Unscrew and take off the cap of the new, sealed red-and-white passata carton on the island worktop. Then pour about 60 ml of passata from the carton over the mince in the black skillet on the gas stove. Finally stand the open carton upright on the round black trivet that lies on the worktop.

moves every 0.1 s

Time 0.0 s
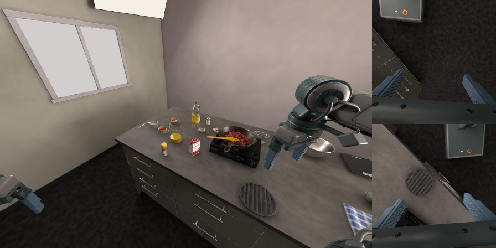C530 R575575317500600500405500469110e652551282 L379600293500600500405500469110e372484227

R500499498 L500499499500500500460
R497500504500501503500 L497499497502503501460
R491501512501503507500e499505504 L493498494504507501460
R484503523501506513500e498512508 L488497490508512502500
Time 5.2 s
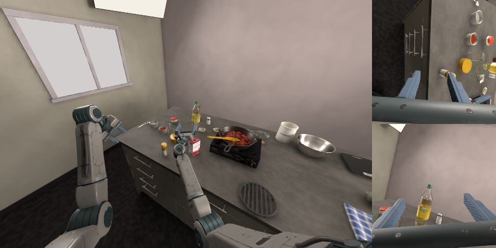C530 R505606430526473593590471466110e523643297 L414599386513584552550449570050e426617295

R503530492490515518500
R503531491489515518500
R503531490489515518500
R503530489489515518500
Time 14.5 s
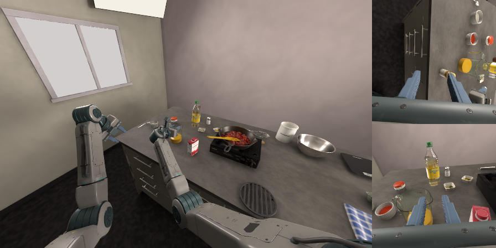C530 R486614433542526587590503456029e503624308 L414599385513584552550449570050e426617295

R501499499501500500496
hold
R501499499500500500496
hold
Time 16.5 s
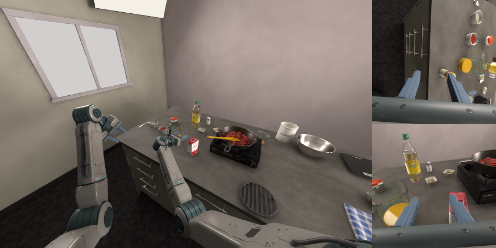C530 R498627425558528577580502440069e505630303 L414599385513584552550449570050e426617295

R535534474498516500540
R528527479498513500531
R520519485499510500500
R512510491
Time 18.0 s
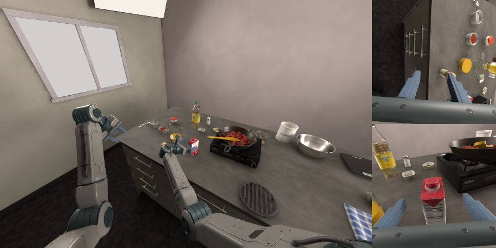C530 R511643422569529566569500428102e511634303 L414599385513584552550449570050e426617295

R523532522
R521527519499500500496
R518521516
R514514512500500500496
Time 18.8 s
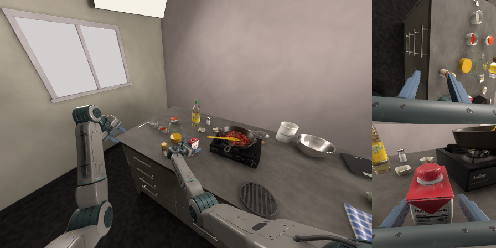C530 R519654430569529566569499428085e518631311 L414599385513584552550449570050e426617295

hold
hold
hold
R500498499500500501494
hold
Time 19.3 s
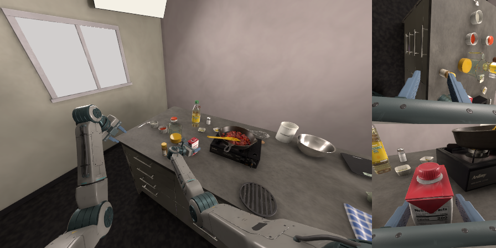C530 R519654430569529566569500428079e518631311 L414599385513584552550449570050e426617295

R500498499500500500494
hold
R501498499500500500494
hold
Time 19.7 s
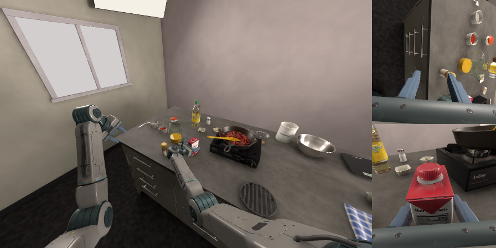C530 R519654430569530566569500428067e518631311 L414599385513584552550449570050e426617295

R501498499500500500494
hold
R501499499500500500494
hold
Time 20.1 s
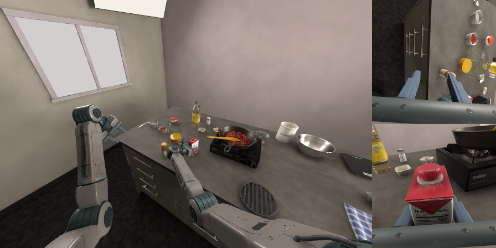C530 R519654430569530566569499428055e518631311 L414599385513584552550449570050e426617295

R500499499500500500494
hold
R500498498500500500494
hold
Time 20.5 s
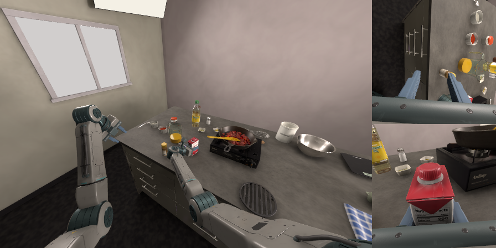C530 R519654430569530566569499428045e518631311 L414599385513584552550449570050e426617295

R501498498500500500494
hold
hold
hold
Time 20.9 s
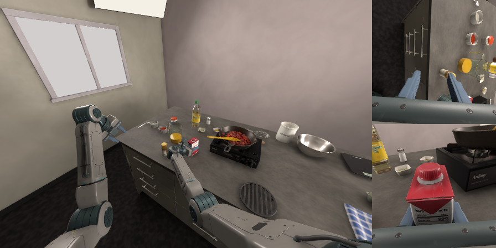C530 R519654430569530566569499428045e518631311 L414599385513584552550449570050e426617295

hold
R500492499
R500486499
R500478499
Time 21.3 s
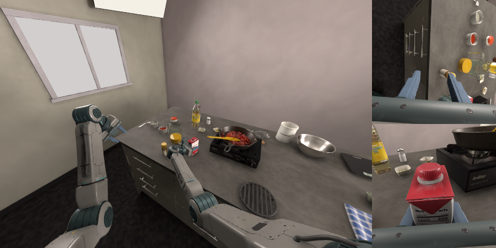C530 R519652430569530566569499428045e518631310 L414599385513584552550449570050e426617295

R500473499
R500477498501500500500
hold
hold
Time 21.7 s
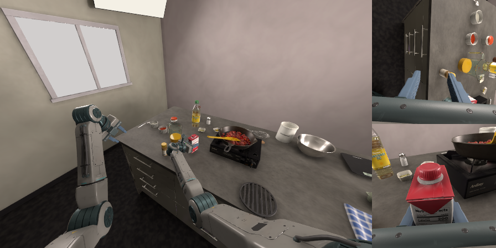C530 R519647430569530566569500428045e518631310 L414599385513584552550449570050e426617295

hold
hold
R491486496501498500500
R480473493501495499500
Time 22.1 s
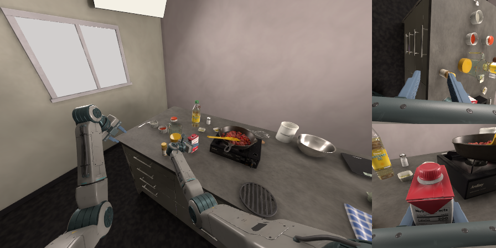C530 R518645429569529567570500428045e518631310 L414599385513584552550449570050e426617295

R467457492501491500500
R459447492501488500500
R453441496502485501500
R451441501502483501500
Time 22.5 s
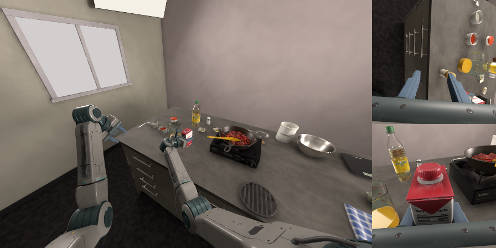C530 R505630428559529575579501438045e511631306 L414599385513584552550449570050e426617295

R448442507503481501500
R444446512503480501500
R440452517504479501500
R436460520504478500500
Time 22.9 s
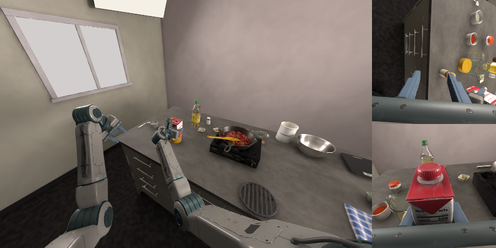C530 R487614433541527587590503456045e504626306 L414599385513584552550449570050e426617295

R432469524505477499500
R429480526505477498500
R429493528506477497500
R431504529507477496500 L502497500
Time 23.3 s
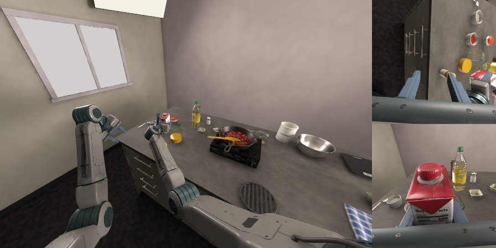C530 R465608442519521596598502480045e500617311 L414599385513584552550449570050e426617295

R436512527509477496500 L506492505499503503500
R443517523510476497500 L511486511498507506500
R451518517509476498500 L518479519497512509500
R459518511508475499500 L523475524496515511500
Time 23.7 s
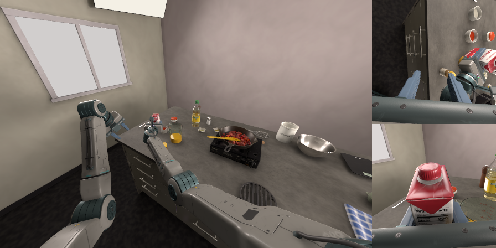C530 R447613450495510599600499505045e499608318 L418596389512586549558454567050e429612298

R465515505507475500500 L527474527495516512500
R469512499506474500500 L527475527495517513500
R473509493505475499500 L527479526495516513500
R478505489504476499500 L526483525496516513500
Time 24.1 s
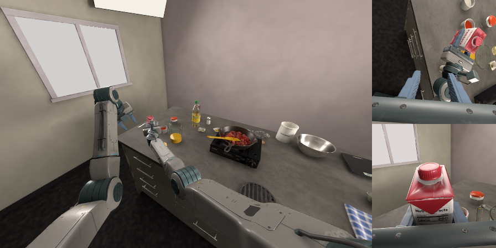C530 R437617451472503596596498528045e501605322 L425589397509590543573465558050e434599306

R484503486503479498500 L523488521497513511500
R491502485501483497500 L519491517498511509500
R496502484501487497500 L516494513498509507500
R498499484502488497500 L514495512498508507500
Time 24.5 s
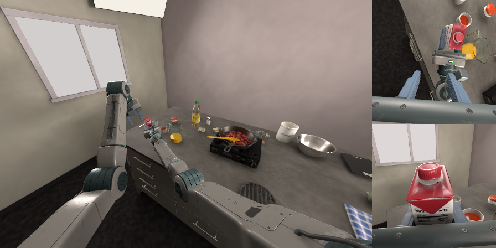C530 R431619448451502587587494549045e504609321 L432586405504592539585477548050e439589309

R498495481503488497500 L515496511498508507500
R502494476504488496500 L517497513498509507500
R506493470504488495500 L519498514498510508500
R511493466505489495500 L519499514497511508500
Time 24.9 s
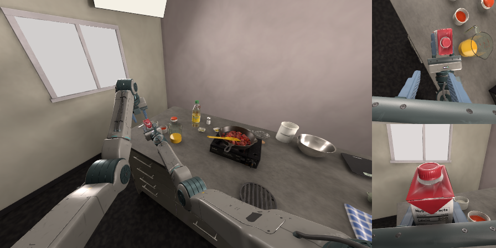C530 R432619441440502580580488559045e507617317 L437586409500593536591485540050e442583311

R515492462505491494500 L520500514497511509500
R517491463506493495500 L519500513498510508500
R514492472 L513500508499507506500
L507499503
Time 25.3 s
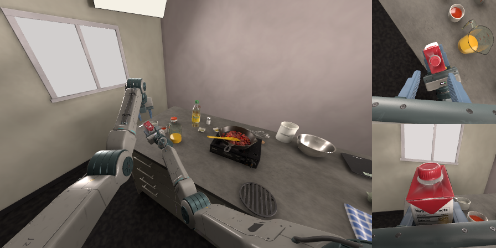C530 R436618431435501576574481564045e510628309 L442587414496594534595494530050e445575313

R503496493
hold
hold
hold
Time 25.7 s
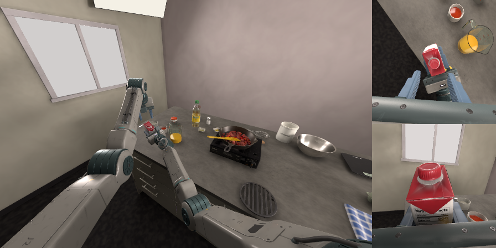C530 R436618431434501576574481564045e511630307 L442587414495594534595494530050e446574313

hold
hold
R500495497 L501497496
R500495497
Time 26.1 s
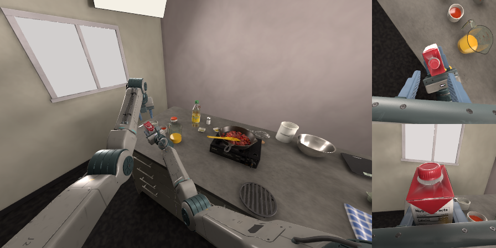C530 R436618431435501576574481564045e511630307 L442587414495594534595494530050e446574313

hold
R500496497
L501498497
hold
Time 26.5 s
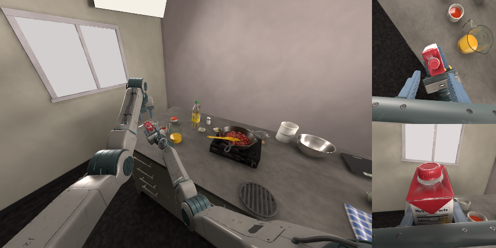C530 R436617430435501576574481564045e511630307 L443587414495594534595494530050e446574313

hold
L500505500
L499512503
L498525508
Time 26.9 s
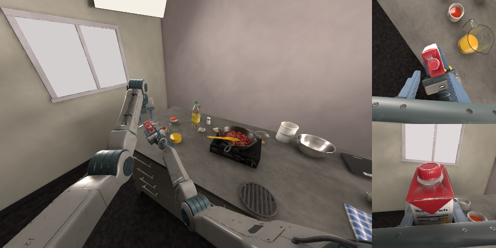C530 R436617430435501576574481564045e511630307 L442589415495594534595494530050e446574313

L498533511
L498534512
L499529509500500500500
L499519506
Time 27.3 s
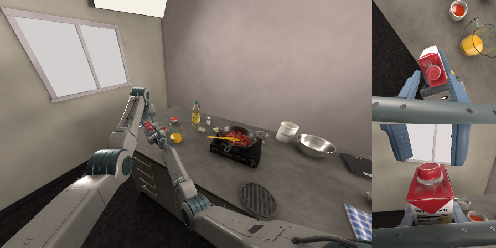C530 R436617430435501576574481564045e511630307 L442600419495594533595494530050e445574313

L500512502
hold
hold
hold
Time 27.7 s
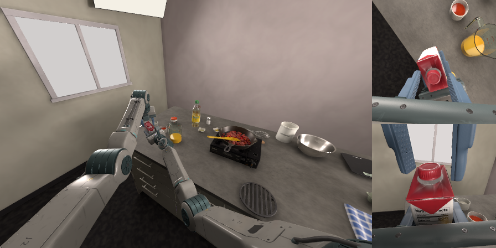C530 R436617430435501576574481564045e511630307 L442602420495594533595494530050e444573313

hold
hold
hold
L500498497500500500492
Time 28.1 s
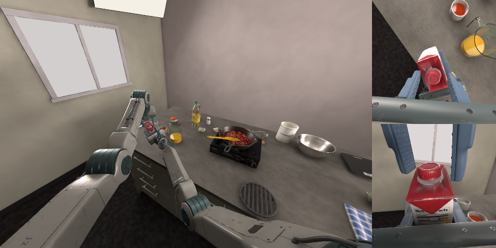C530 R436617430435501576574481564045e511630307 L442602420495594533595494530050e444574313

hold
hold
hold
hold
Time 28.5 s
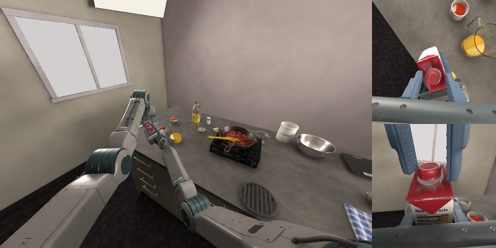C530 R436617430435501576574481564045e511630307 L442602420495594533595494530042e444573313

L500498497500500500492
hold
L500498497500500500492
hold
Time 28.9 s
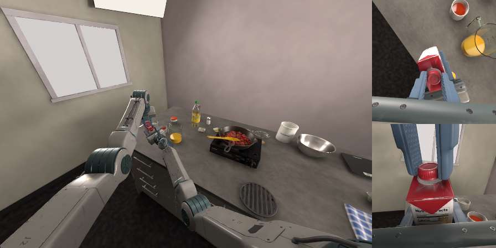C530 R436617430435501576574481564045e511630307 L442603420495594533595494530026e444573313

L501498497501500500492
hold
L501498497501500500492
hold
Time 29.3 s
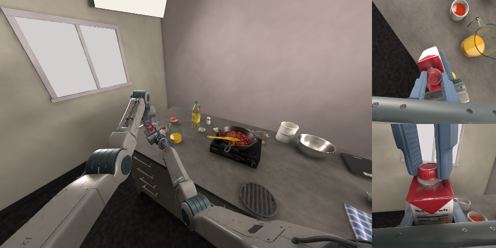C530 R436617430434501576574481564045e511630307 L442602420495594533595494530025e444573313

L501498497500500500500
hold
hold
hold
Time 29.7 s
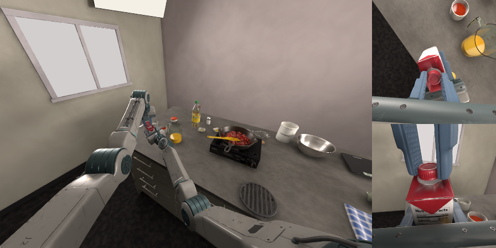C530 R436617430434501576574481564045e511630307 L442603420495594533595494530025e444573313

L501498497501494498500
L501498497501486495500
L501498497502475491500
L501497497502464487500
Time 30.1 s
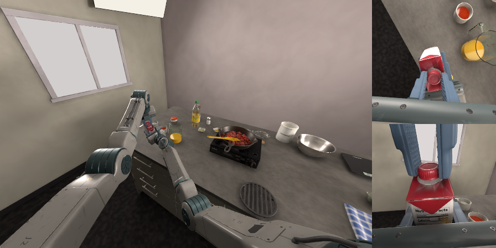C530 R436617430434501575573481565045e511630307 L442602420495594533589489544025e444573313

L501498497503451483500
L500498497504441479500
L500498497504434477500
L500498497504432476500
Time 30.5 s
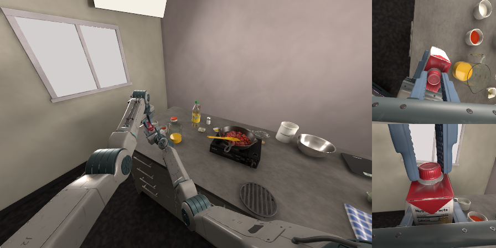C530 R436617430434501575574481565045e511630307 L442602420495594533542472586025e444573313

L501497497504431476500
L501497497504431475500
L501497496504431475500
L501497496504431475500
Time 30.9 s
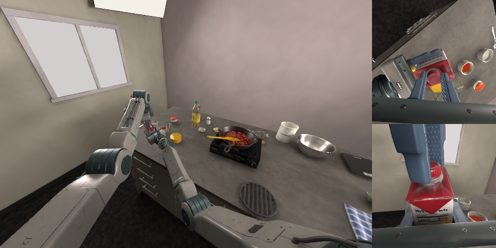C530 R436617430434501575574481565045e511630307 L442602420495594533464467587025e444573313

L501498496504431475500
L501498497504431475500
L501498497504431475500
L501497497504431475500
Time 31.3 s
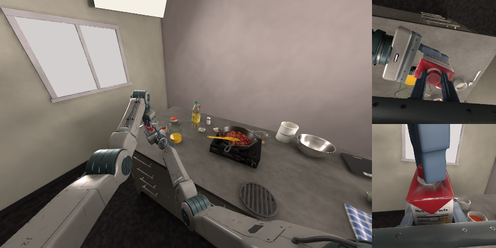C530 R436617430434501576574481565045e511630307 L442602420495594533408482535025e445574313

L501497497504431475500
L501497497504431475500
R500497497501500500500 L501497496504431475500
L501496496504431475500
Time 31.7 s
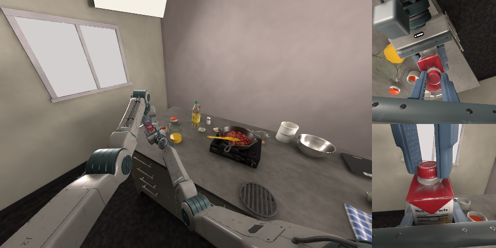C530 R436617430434501576574481564045e511630307 L442602420494594533408508461025e445573313

L501496496504431475500
R500497498 L501496497504431475500
L501496497505431475500
L501496497505431475500
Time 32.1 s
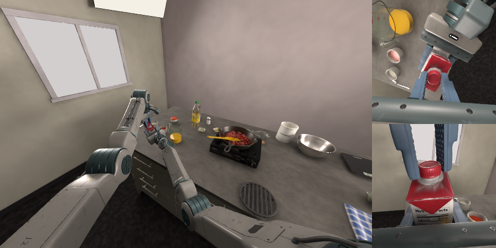C530 R436617430434501576574481564045e511630307 L442602420494594533455527415025e445573313

L501496496505431475500
L501496496504431475500
L501495496504431475500
L501495496504431475500
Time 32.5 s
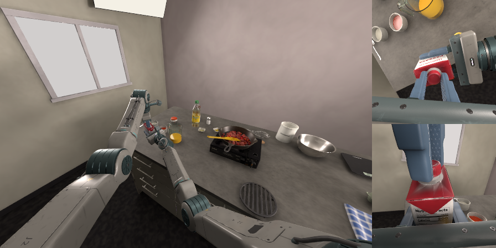C530 R436617430434501575574481564045e511630307 L442601420495594533543532415025e445573313

L501495496504431475500
L500497497504435477500
L499498497503452483500
hold
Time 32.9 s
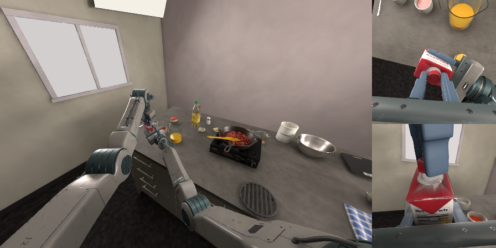C530 R436617430434501576574481564045e511630307 L442601419495594533590518461025e445573313

L500498497
hold
L501498497500499500500
hold
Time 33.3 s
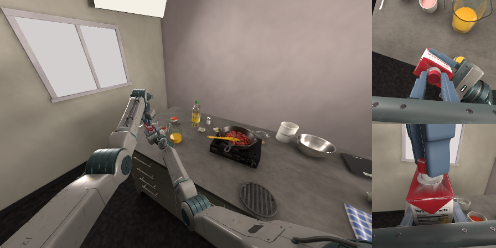C530 R436617430434501576574481564045e511630307 L442601419495594533593516466025e445573313

hold
L500498497
L500496496
L500492494
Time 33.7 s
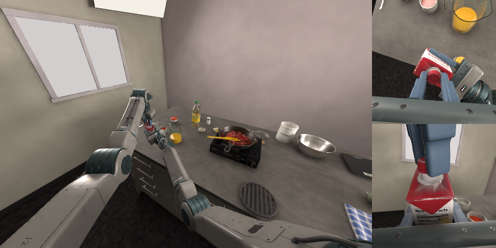C530 R436617430434501576574481564045e511630307 L442601419495594533593516467025e445573313

L500481490
L499468485
L498460482
L497459481
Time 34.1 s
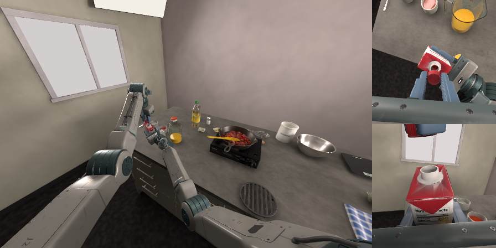C530 R436617430434501576574481564045e511630307 L441592416495594533593516467025e445574313

L497468485
L498480490
hold
hold
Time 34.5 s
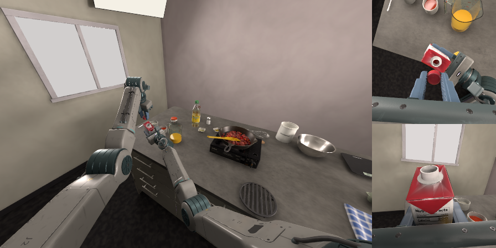C530 R436617430434501576574481564045e511630307 L441586413495594533593516466025e445574313

hold
hold
R506497509500502504500
R512498521499504507500
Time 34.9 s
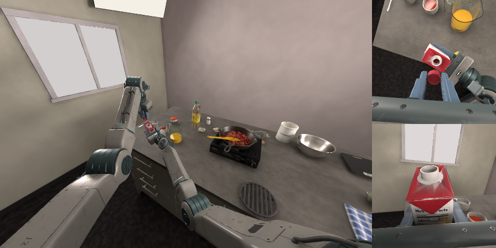C530 R437617432435499576575482564045e511630308 L441585413495594533593516467025e445573313

R518495536498509511500
R520492545497512512500
R518489541497513510500
R514488530497512507500
